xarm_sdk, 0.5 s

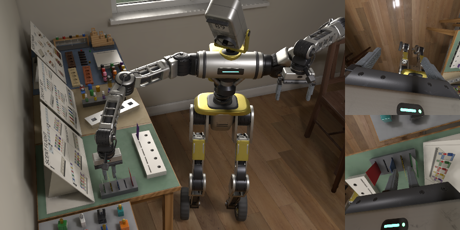R 499 -511 892, 0 0 -100, 34 -94 0, 24. L 337 222 1190, 0 0 -100, 0 -100 0, 110. Base. Camera 1580 -228 2015, -80 -2 -60, -3 100 0
right.set_servo_cartesian([499.0, -510.7, 891.8, -179.9, 0.2, 19.7])
right.set_gripper_position(185)
left.set_servo_cartesian([337.2, 222.1, 1190.3, 180.0, 0.0, 0.1])
left.set_gripper_position(850)
base.move(0.0, 0.0, 0.0)

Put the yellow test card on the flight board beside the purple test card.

right.set_servo_cartesian([499.0, -510.4, 893.6, -180.3, -0.1, 19.7])
right.set_gripper_position(0)
left.set_servo_cartesian([337.3, 222.1, 1190.3, 180.0, 0.0, 0.1])
